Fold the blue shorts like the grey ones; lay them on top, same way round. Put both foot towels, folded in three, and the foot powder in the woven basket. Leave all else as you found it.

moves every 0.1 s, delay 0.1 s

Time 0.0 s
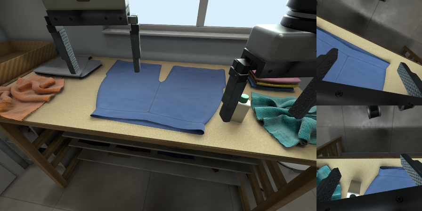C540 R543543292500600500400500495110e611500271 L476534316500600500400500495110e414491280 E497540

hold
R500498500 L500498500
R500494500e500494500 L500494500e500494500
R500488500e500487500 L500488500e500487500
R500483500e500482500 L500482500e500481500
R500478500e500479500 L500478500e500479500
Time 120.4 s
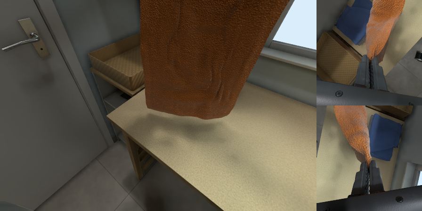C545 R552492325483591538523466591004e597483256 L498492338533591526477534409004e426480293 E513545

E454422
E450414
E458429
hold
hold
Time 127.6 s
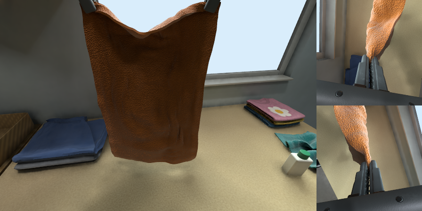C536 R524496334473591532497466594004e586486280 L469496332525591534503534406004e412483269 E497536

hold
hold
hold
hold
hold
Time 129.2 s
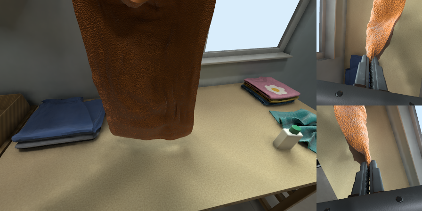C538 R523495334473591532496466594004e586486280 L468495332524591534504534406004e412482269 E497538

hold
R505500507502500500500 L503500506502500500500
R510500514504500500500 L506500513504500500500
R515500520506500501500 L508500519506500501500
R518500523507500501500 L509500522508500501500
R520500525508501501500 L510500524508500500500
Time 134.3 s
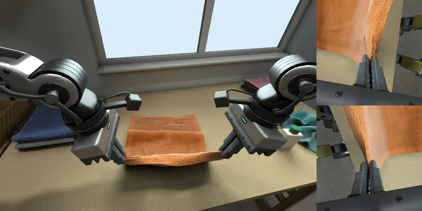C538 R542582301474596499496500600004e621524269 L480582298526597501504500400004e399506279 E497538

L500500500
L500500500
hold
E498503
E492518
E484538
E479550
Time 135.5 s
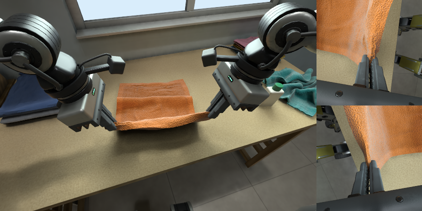C550 R535578306474596497487500599004e617519281 L473578298526596504513500401004e395502272 E492550

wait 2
R500496499499500499500 L500496499499500500500
R501491498 L500491497
R501486497498500500500 L500487496498500500500
R501485495497500500500 L501485496497500500500
R501484495 L501484496497500500500
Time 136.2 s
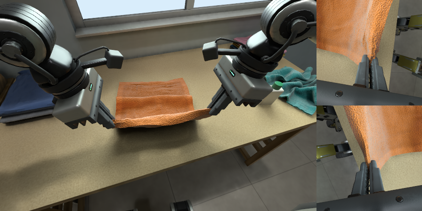C550 R536573305474597495487502599004e617518281 L473574296526597502513498401004e394500270 E492550

R500484496498500499500 L500484496
R500487496497500500500 L500487496498500500500
R500490497e499494499 L500490497
R501494499499500500500 L501494499
L501498499499500500500
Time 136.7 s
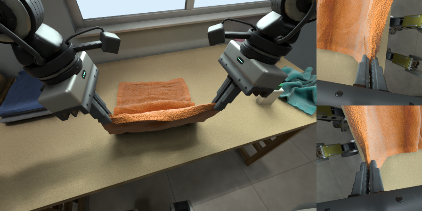C550 R536567303475596492487505599004e616515280 L474567295526597499513495401004e394498269 E492550

hold
hold
hold
hold
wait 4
R500494500 L499494500
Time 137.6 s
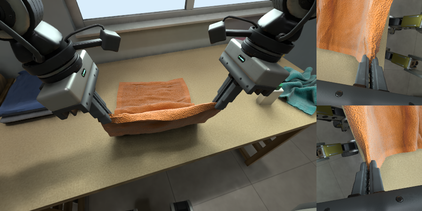C550 R536567303475596492487505599004e616515280 L474567294526597498513495401004e394498269 E492550

R500488499 L500487500
R500483499 L500482499
R500480499 L500480499
R500478499 L500479499e500491492
R500479499 L500479499e501491493
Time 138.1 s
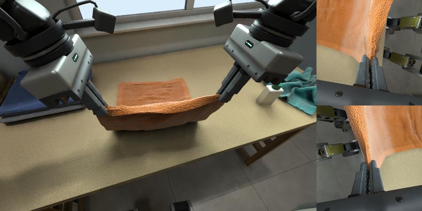C550 R536557303475596492487505599004e616513280 L474557294526597498513495401004e394495266 E492550

R500482499 L500482499e500493494
R500487499 L500487499
R500493499 L500493499
hold
hold
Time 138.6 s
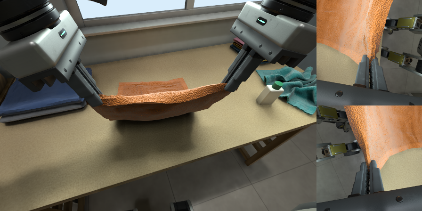C550 R536551302475596492487505599004e615511280 L474551294526597498513495401004e394493264 E492550

hold
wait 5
R500505499 L501505499
R501511498499500500500 L501512498499500499500
R501517498498500500500 L500517498498500499500
R500520497498500499500e501504501 L500520497
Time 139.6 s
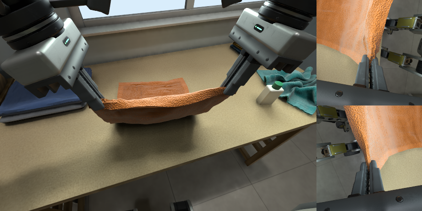C550 R536557301475596490487507599004e616512280 L474557293527596497513493401004e394495265 E492550

R500522496498500499500e502504500 L500522496498500500500
R500522496498500500500e502506500 L501523496498500500500
R501523497497500500500e501507501 L501523497497500500500
R501523497 L500522497
R500521498498500500500 L500520498498500499500
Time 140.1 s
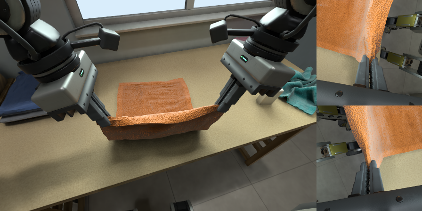C550 R536568300475596487487510599004e617516280 L474568291527596494513490401004e394499269 E492550

R500518499498500499500 L500518499498500499500
R500515504497500499500 L499516504497500500500
R499513511 L498513511497500500500
R497511519498500500500 L497511518
R496510525498500500500 L497510524498500500500
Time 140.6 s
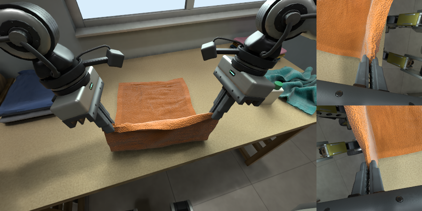C550 R536576304476596483487514598004e614518284 L474576295527596490513486402004e395504273 E492550

R496511527497500500500 L496511527497500500500e506508511
R497513526497500500500 L496513526497500499500e507508511
R497516523497500499500 L497516523497500499500e506511511
R497519521497500499500 L497519521497500500500
R497522520497500499500 L497522520497500500500
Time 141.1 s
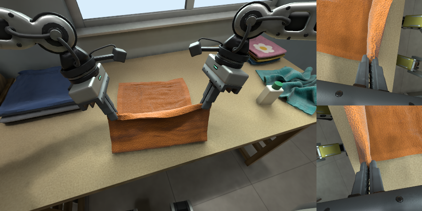C550 R534585318477595477487520597004e607520292 L472585310528595484513480403004e399510280 E492550

R497524519497500500500 L497524519497500500500
R498524516497500500500 L497525516497500500500
R498524513e489508510 L498524514498500499500
R499522510498500499500e488506510 L499522511498500499500
R499521508498500499500 L499521508498499500500
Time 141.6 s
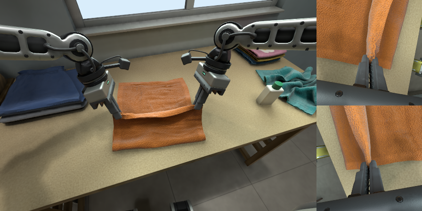C550 R533597325478594473487525596004e601525299 L471597317529594480513475404004e403519285 E492550

R499520507498500500500 L499520506498500500500
R500519505498500500500 L499518505498500500500
R499515504 L499515504
R499512503 L500512503499500500500
R500507501 L500507501
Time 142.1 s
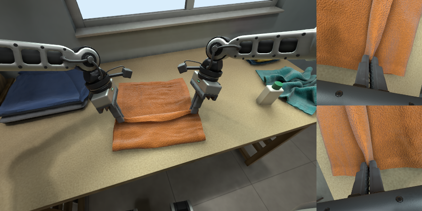C550 R532606328478593471487527595004e597530302 L470606319529593477513473405004e406525288 E492550

hold
hold
R500500505501500500510 L499500505502500500510
R499499509502500500519 L498499510503500500519
R498499513504501500500 L498498513504500501500
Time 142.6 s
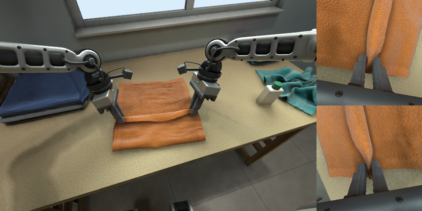C550 R532606330478594473487525596023e597530302 L470606322529594480513475404023e406525288 E492550

R497498514505500501512 L499498514505500501512
R498497515505500501500 L499497515505500501500
R498496515505500501500 L498497514505500501500
R498495514505500501500 L498495513505500501500
R498493512505500501505 L498494512505500500505
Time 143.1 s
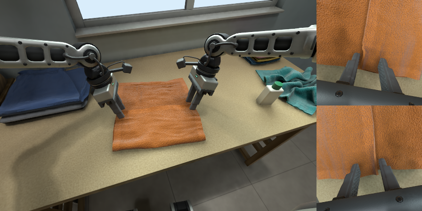C550 R531604337476595480487517598035e595529303 L469604329527595488513483402035e407524289 E492550

R498492512504500500500 L498492512504500500500
R499491512504500500500 L498491512504500501500e503492501
R498492513504500501500 L499492513504500501500e504491501
R498493514504500501500 L498493515504500500500
R497495519503500500500 L497495519503500500500
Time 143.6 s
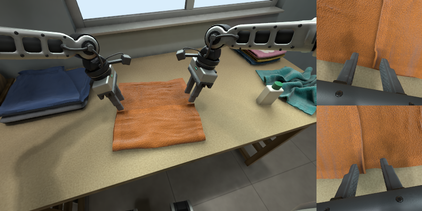C550 R530600345475596488486508599040e594527303 L468600337527596496513492401040e408521289 E492550

R496496524504500499503 L496496524503500499503
R495498530504500498500e480496510 L495498531504500498500
R495498535504500497500 L494498536504500497500
R494498538504500496500 L494497539504500496500
R494499538504500496500 L494498541504500496500
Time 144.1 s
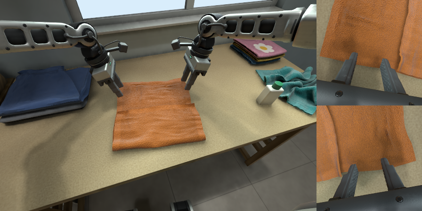C550 R528598361479598494487503599043e583527309 L466598353531595501513497401043e414526292 E492550

R494499537504500496500 L494498539504499497500
R495499535503500496500 L494498536503499497500
R496499529503500497500 L495498531503500497500
R497500522503500498500 L496499524503500497500
R499500513 L497499513
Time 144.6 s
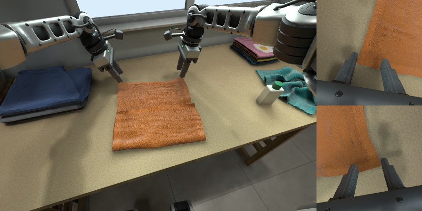C550 R525598377485599499486499599043e565531314 L463597370537593506513501401043e428534297 E492550

hold
L500500501
R500500500
hold
hold
R500505500e499504500 L500505500e500504500
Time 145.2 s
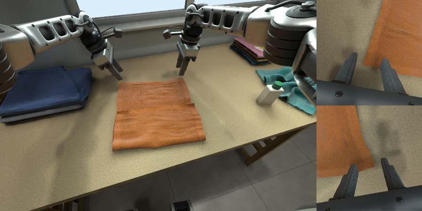C550 R525598379485599500486498599043e563531314 L463597371537593507513502401043e429534298 E492550

R500513500e498512500 L500513500e500511501
R500520500e499520500 L500520500e500519500
R500521500e499520500 L500520500e500519501
R501516500e500516500 L499516500e500516501
R500509500e500510500 L500509500e499510500
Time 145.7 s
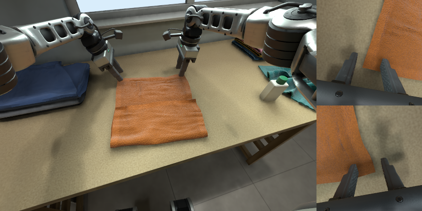C550 R525598379485599500486498599043e563531314 L463598371537593507513502401043e429534298 E492550

hold
hold
hold
hold
R500502500499500499500 L500502500499500500500
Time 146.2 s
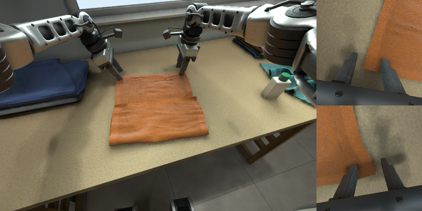C550 R525598379485599500486498599043e563531314 L463597371537593507513502401043e429534298 E492550

R500504500498500499500 L500504500498500500500
R500506500498500499500 L500506500498500500500
R500506499498501500500 L500506500498500500500
R500505499498501500500 L500505500498500500500
R500504500498500499500 L500504500498500500500
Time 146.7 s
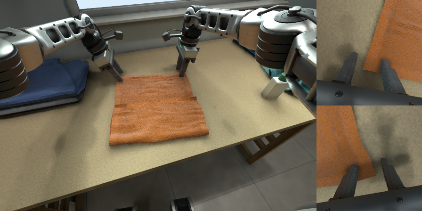C550 R525600379487599496487502599043e559533314 L463600371537593503513498401043e435537299 E492550

L500503500
L500503500
hold
hold
R500503499499500500493 L500503499499500500493
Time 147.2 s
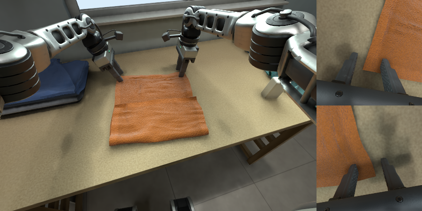C550 R525600379487599496487503599043e557534314 L463600371537593503513497401043e437538299 E492550

R500503497499500500487 L500503497499500500487
R500502497 L500502497499500500500
R501503497499500500494 L500503497499500500494
R501503496498500500500 L501503497499500500500
R501503497498500500497 L500503497499500500497
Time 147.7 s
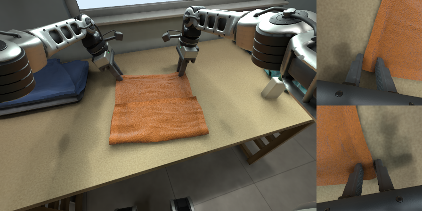C550 R526600377487599493487505599021e558534314 L463600370538593501514495401021e435537299 E492550

R500503497 L500502497498500500500
R500503497499500500495 L500503498498500500495
R501502497 L501503497
R501503497498500500496 L500503497499500500497
R501503497 L500502496
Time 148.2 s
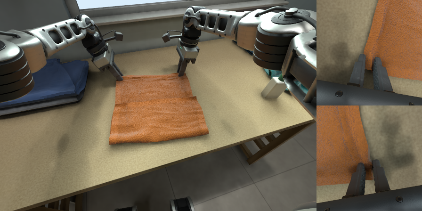C550 R526600376487599492487507599012e559534314 L463600369538592499514493401013e434537299 E492550

R501503497499500499497 L500503497499500500497
R501502496499500499500 L500502497
R501503496498500500497 L500502497498500500497
L500502497
R501502498499500499503 L500503498499500501503
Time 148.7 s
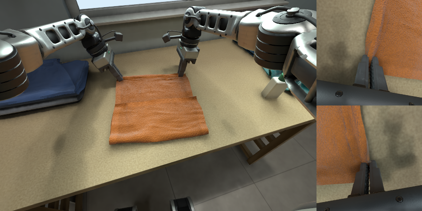C550 R526600374487599490487508599004e559533314 L463600367539592497514491401005e433537298 E492550

hold
hold
L500502499500500500497
R501502499500500500497
R501502499500500500497
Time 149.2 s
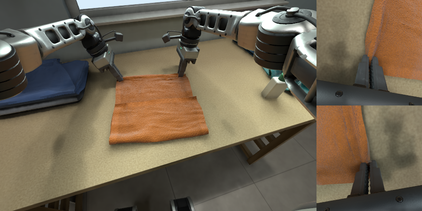C550 R526600374488599490487509599003e560533314 L463600367539592498514492401004e432537298 E492550

R501502500500500500504
hold
R501502500500500500495
hold
hold
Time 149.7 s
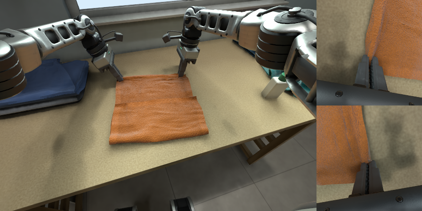C550 R526600374487599490487508599003e560533314 L463600367538592498514492401004e432537298 E492550

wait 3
R501496497 L500496497
R501490495 L500490494500500501500
R502483493501500500500 L500483493501500501500
R501479492502500501500 L500479492502500501500
R502478491 L501479491502500501500
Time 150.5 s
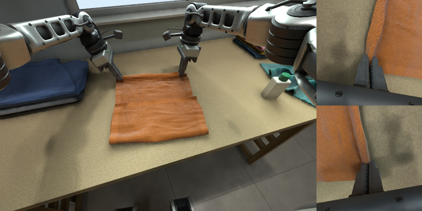C550 R526595372487599491487507599002e567528313 L464595365537593498514492401004e424530296 E492550

R501479490501500502500 L501479490502500502500
R501480488502500502500 L501480488502500502500
R502480485503500502500 L502481484502500502500
R503480481503500502500 L503482480502500503500
R504481478503500502500 L503481478503500503500
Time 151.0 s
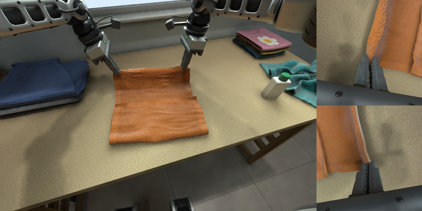C550 R527584365484599495487503599002e580520310 L465584358534594502514497401004e414520292 E492550

R503482477503500503500 L503482478503501503500
R503484478502500503500 L503484478502500503500
R503486482502500502500 L502487482502500503500
R502489486502499501500 L502490486502500502500e494485492
R501494492 L501494492
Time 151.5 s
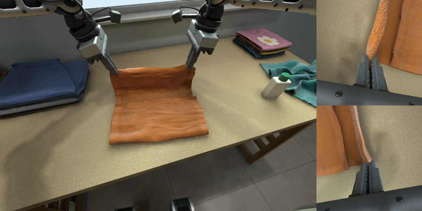C550 R528575354480598500487497599002e591516303 L466576347529595507514503401004e407511286 E492550

hold
hold
hold
hold
hold
hold
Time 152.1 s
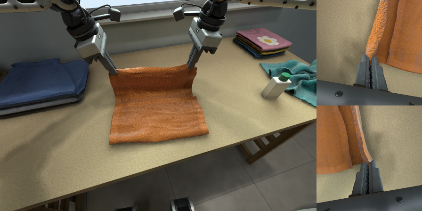C550 R528574353480598500486497599002e592515303 L466574345529596507514503401004e407511285 E492550

R502499491501500500500 L501499491501500501500
R503498481502500501500 L502498482502500501500
R504497473503500501500 L503497475504500501500
R504498469504500500500e521494484 L504497471504500500500
R505498468503500500500e520493483 L504498470503500500500
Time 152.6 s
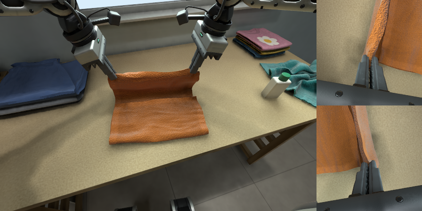C550 R530574340479598505487492599002e600514298 L468574334528595512514508401004e401507280 E492550

R505498468503500501500 L504499470503500501500
R505503470503500500500 L504503472503500501500
R504508472503500500500 L504507473
R503513473502500500500 L503514474502501500500
R504517474502500500500 L503517476503501501500
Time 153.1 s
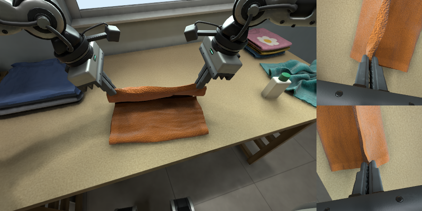C550 R532576326478597510487487598002e608515290 L470576321527595516513513402004e396505275 E492550

R504519477 L503518478502500501500
R503518480501500501500 L503518481502500500500e499500499
R502517484502500501500 L502517484
R502516486 L502515487502500500500
R502515488501500500500 L501515489
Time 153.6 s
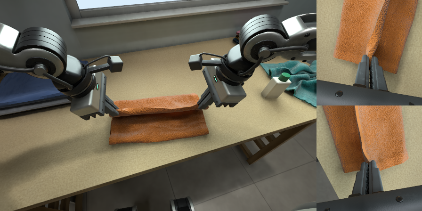C550 R533586316477597513487484598002e613519286 L471586311527594520513517402004e395506274 E492550

R502514489501500500500 L501515490501500501500
R502514490502500500500 L501514491501500501500
R502513492 L501513492
R501510493 L501511493501500500500
R501508495 L500508495
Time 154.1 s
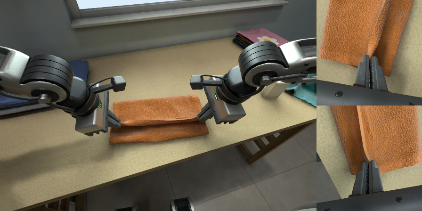C550 R534593311477596515487482597002e614522285 L472593306526594521513518403004e395509276 E492550

R501504497501500500500 L500504497501500500500
hold
hold
hold
R500500498499500500500 L500500498499500500500
R501501495498500499500 L500500495498500500500
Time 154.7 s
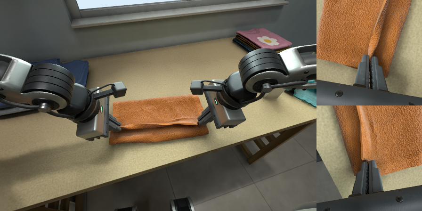C550 R534594310477596516487481597002e614523285 L472594305527594522513519403004e395510276 E492550

R501501493497500499500e499495501 L501500493497500500500
R501501491495500499510e499496501 L501500492496500500510
R502500490494500499500 L502501490494500499508e501497500
R502500490493500499514 L502500488493500499510
R501499489492500499500 L502500486492500499500
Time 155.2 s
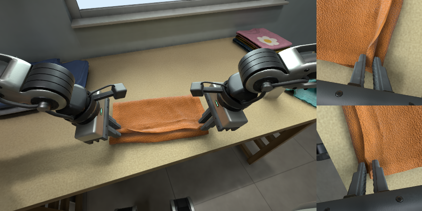C550 R535594306479597508487489599024e614522285 L472594301528595514514511401012e396509276 E492550

R501500489491500499511 L502500485491500499519
R501500490492500499500 L502499487492500499500
R501499491493500499505 L502498489493500499505
R501495493495500499500 L501496491495500499500
R501492496496500500504 L501493494496500499504
